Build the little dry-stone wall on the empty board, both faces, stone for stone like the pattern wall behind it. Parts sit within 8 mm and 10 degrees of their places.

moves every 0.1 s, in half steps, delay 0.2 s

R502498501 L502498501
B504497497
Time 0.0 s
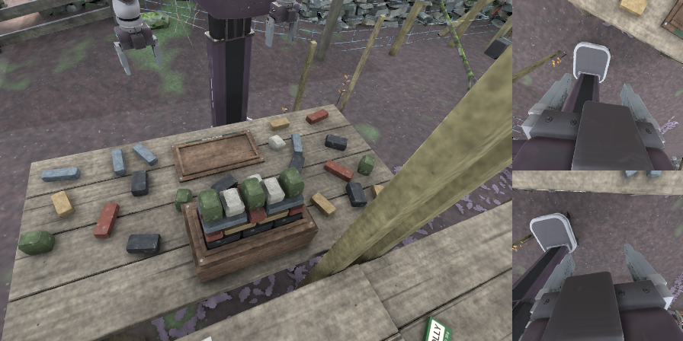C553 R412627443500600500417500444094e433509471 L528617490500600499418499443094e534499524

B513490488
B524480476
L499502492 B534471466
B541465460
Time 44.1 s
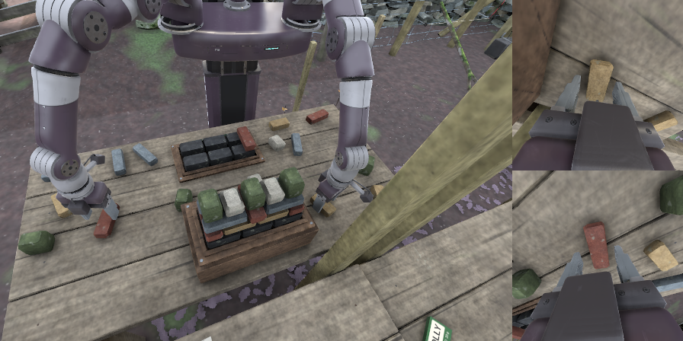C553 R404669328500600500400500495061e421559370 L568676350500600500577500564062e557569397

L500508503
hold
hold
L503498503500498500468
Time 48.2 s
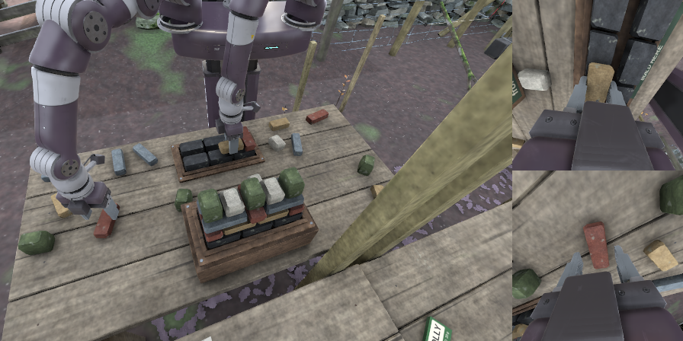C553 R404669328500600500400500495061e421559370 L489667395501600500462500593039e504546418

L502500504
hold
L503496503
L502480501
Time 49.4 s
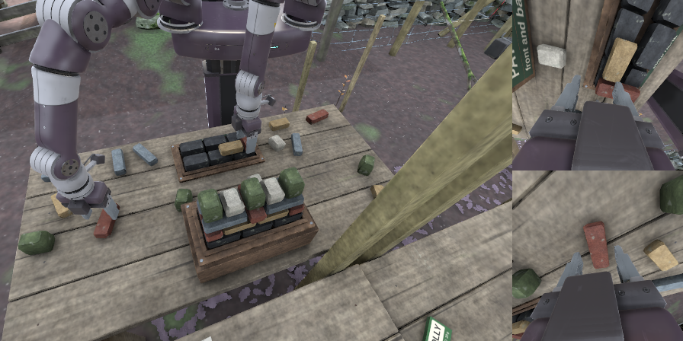C553 R404669328500600500400500495061e421559370 L507657391500600500447500585062e519536415

L606506476500472497500
L606506476500472497500
L608508475498470499500
L606508473498470499500
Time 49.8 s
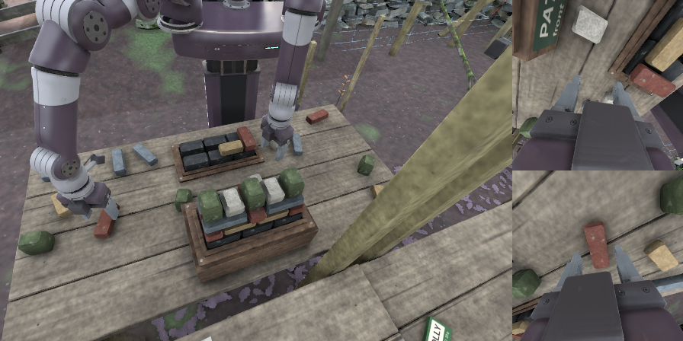C553 R404669328500600500400500495061e421559370 L530659385499600501431499572062e535537411

L606508473500472497500
L606508476500472497500
L606508476500472497500
L606508473500472497500
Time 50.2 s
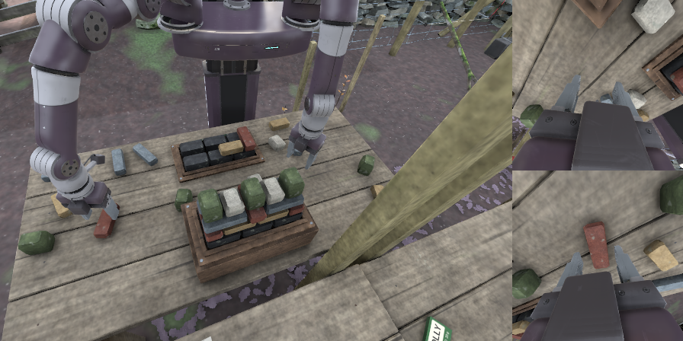C553 R404669328500600500400500495061e421559370 L553660379499600501417499556062e551541408

L606508473498472499500
L608508475498472499500
L608508475500470497500
L606508473500470497500
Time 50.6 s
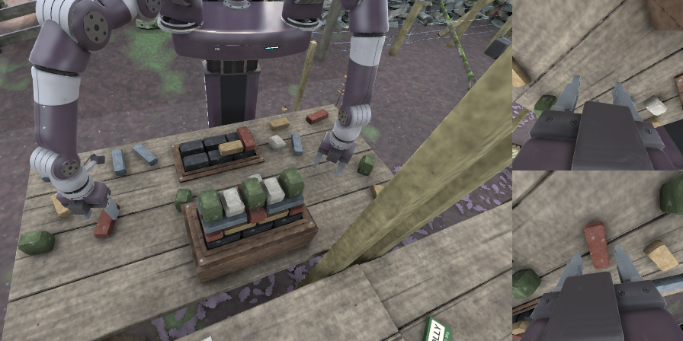C553 R404669328500600500400500495061e421559370 L575662373499600500407499538062e565547407

L606508473498472499500
L605512475498472499500
L603514476500472497500
L594516479500474497500
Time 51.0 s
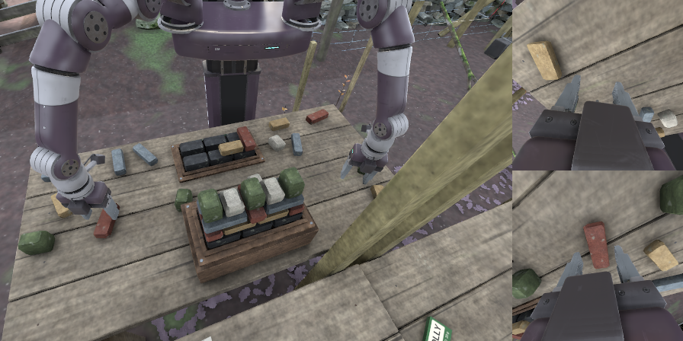C553 R404669328500600500400500495061e421559370 L598664367499600500401499517062e577556407

L579516479498478499500
L559516485498484499500
L539512492500488497500
L518506497e507522498
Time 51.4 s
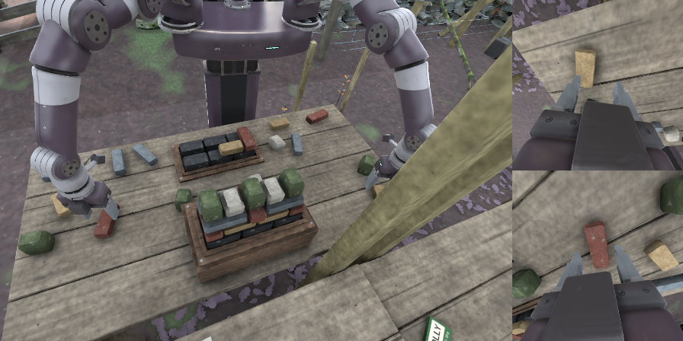C553 R404669328500600500400500495061e421559370 L617667363499600500400499500062e585570408

L506502500498498499500e504504498
hold
hold
L500516503
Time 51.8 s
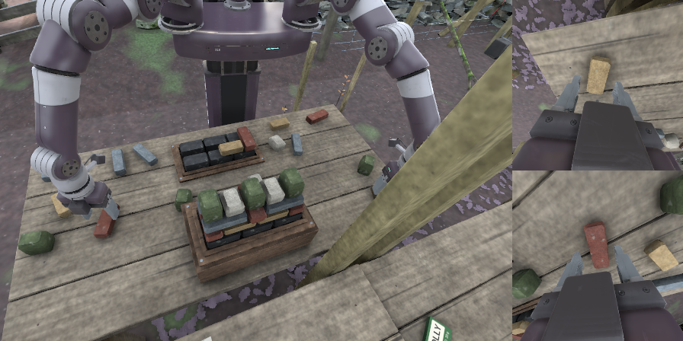C553 R404669328500600500400500495061e421559370 L621669362500600500400500496062e586572407

Re503504497 L499534504e501532496
L497538503
L499530502
L499524504
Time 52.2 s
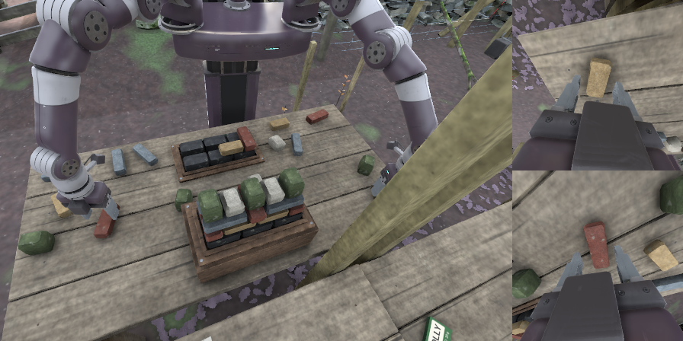C553 R404669328500600501400500495061e421559370 L621673362500600500400500496062e586577407

L500514503
L499508502
hold
hold
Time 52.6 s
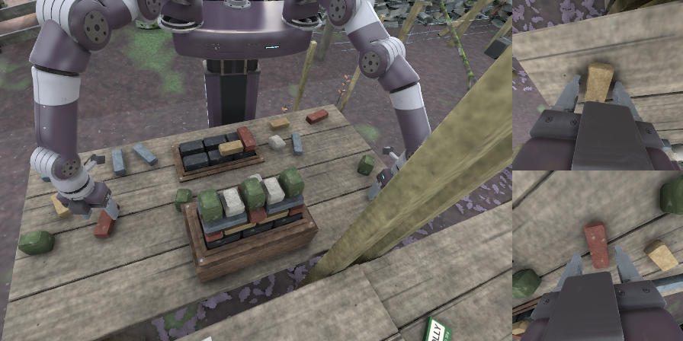C553 R404669328500600500400500495061e421559370 L621678362500600500400500496062e586583408

L500496503500500500468
hold
hold
hold
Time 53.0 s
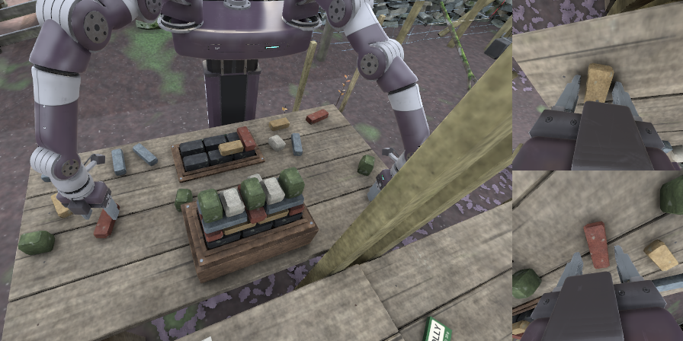C553 R404669328500600500400500495061e421559370 L620678362500600500400500496039e585583408

L499494504
L497480503
L495460503500504500500
L475444510500510500500
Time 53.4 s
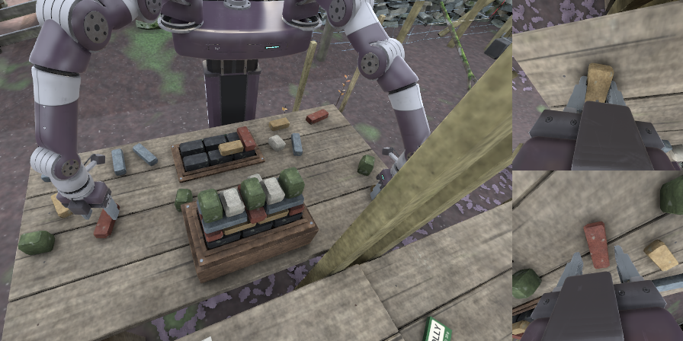C553 R404669328500600500400500495061e421559370 L620677362500600500400500496039e586580407

L454438518500518500500
L430444529500522500500
L411458534502524501500
L403472537502526501500
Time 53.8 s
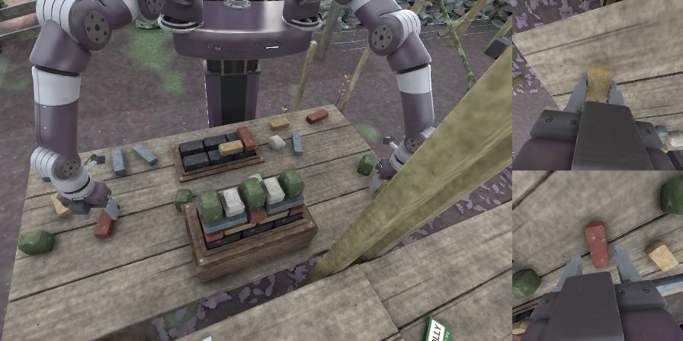C553 R404669328500600501400500495061e421559370 L611666365501600499400501507039e583560406

L400482537502526501500
L400488537500524503500
L400490537500526503500
L400492537502526501500
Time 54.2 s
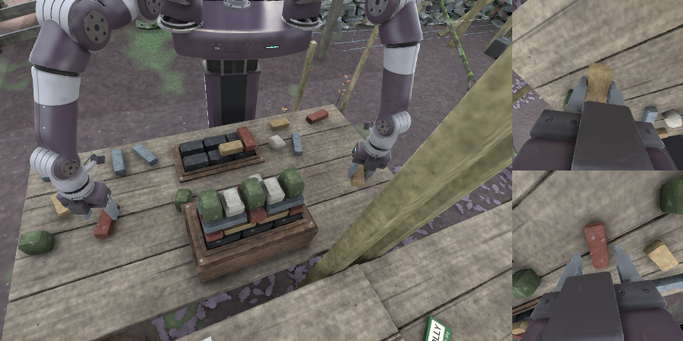C553 R404669328500600501400500495061e421559370 L590662372501600499403501525039e572546406

L399492539502526501500
L399492539502526501500
L400492537502524501500
L400492537500524503500
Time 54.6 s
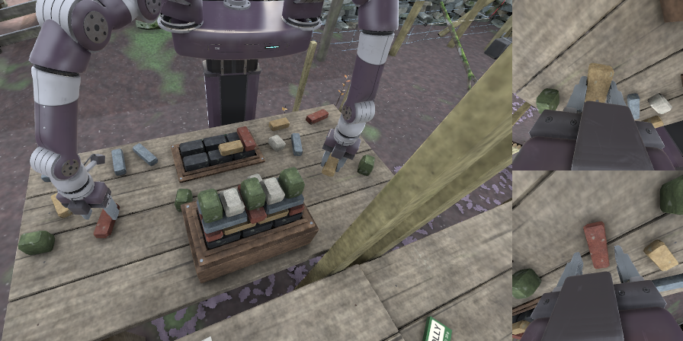C553 R404669328500600500400500495061e421559370 L568661380501600500410501544039e560539405

L400492537500526503500
L400492537502526501500
L400490537502526501500
L400492537500526503500
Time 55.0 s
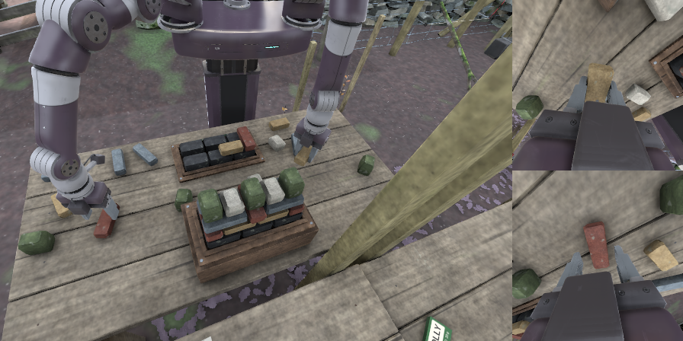C553 R404669328500600500400500495061e421559370 L547659387501600500420501559039e544535406

L402492539502526501500
L400492537502526501500
L400492537500524500500
L400492537499524502500
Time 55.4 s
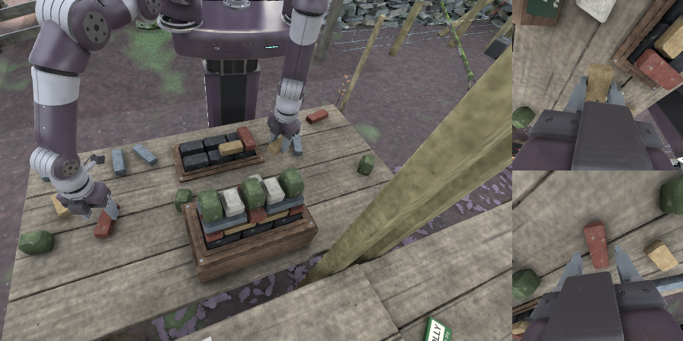C553 R404669328500600500400500495061e421559370 L525658395501600500432500574039e527533409

L399494536500526503500
L400496537502526501500
L403500537500526500500
L411504534499524502500
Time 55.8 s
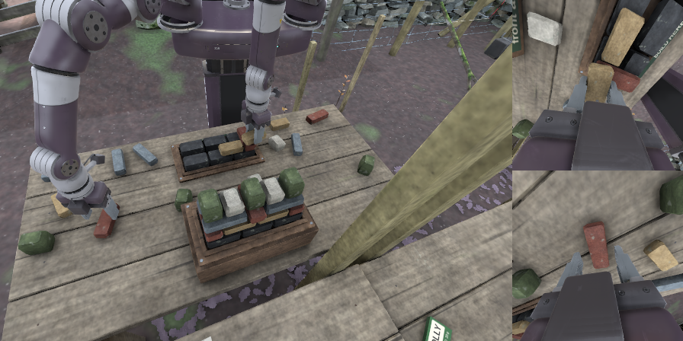C553 R404669328500600500400500495061e421559370 L503657402501600500447500585039e510532416

L423508530502520501500
L443508522502514501500
L463508515500510503500
L481504507
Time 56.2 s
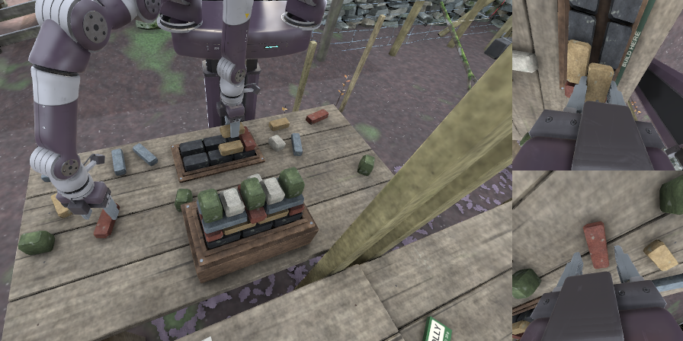C553 R404669328500600500400500495061e421559370 L486659408501600500460500592039e498534422

L493500505500502500500
L500498503
hold
hold
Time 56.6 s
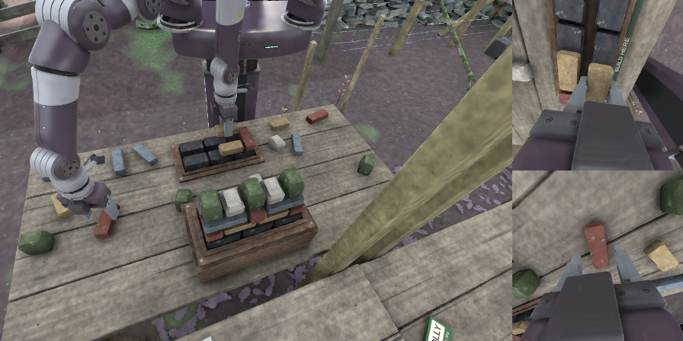C553 R404669328500600500400500495061e421559370 L484659409500600500462500593039e496535423

R503498503 L503498503
R506498502 L506498502 B500498500
R509498505 L507496504 B500496500
R509498505 L509496505 B500495500
R510498506 L512498505 B500494500
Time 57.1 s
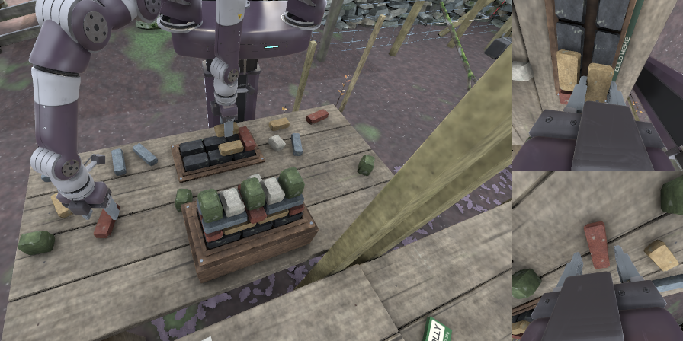C553 R404669328500600500400500495061e420559370 L484659409500600500462500593039e496535423

R515496508 L516498506 B500493501
R517496507 L519498506 B500492501
R520496507 L520498507 B500490500
R523496507 L522498509 B500489500
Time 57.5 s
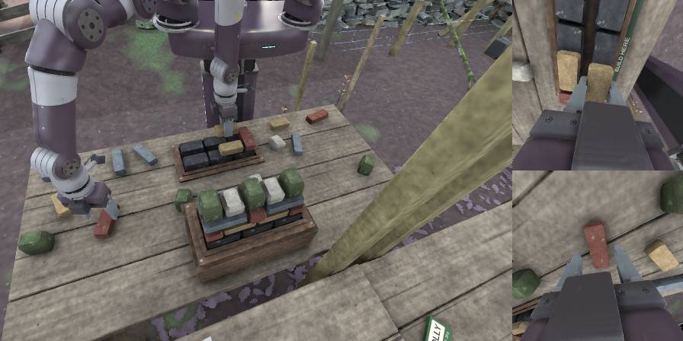C553 R404669328500600500400500495061e419557369 L484659409500600500462500593039e494535422

R522498509 L523496507 B500488501
R523500510500502500500 L525496508 B500488501
R526498510 L526498510 B500487501
R528496511 L527498508 B500486500
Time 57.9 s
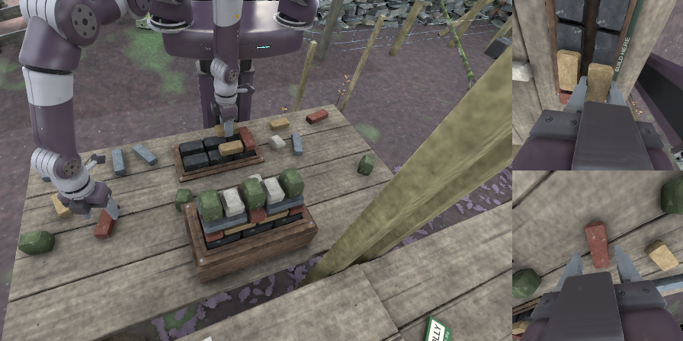C553 R404669328500600500400500495061e417555367 L484659409500600500462500593039e492534420

R529496510 L530498508 B500485500
R530498511 L530498511 B500484501
R530498511 L530496508 B499484501
R532496512e511496499 L533496511e519498493 B499483501
